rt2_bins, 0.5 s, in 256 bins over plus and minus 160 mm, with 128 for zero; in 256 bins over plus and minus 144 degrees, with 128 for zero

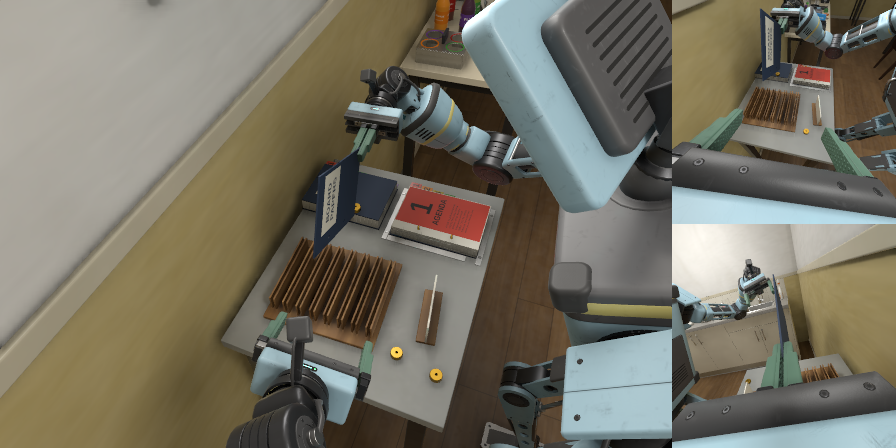R 527 -153 300, 0 100 -8, 100 0 -2, 2. L 437 249 333, 16 -83 -54, -98 -6 -20, 110. Base. Camera 282 510 900, 28 -60 -75, -93 -36 -6

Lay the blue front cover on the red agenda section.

0 78 81 119 140 145 118 255 128 128 128 128 128 128 0 128 128 128
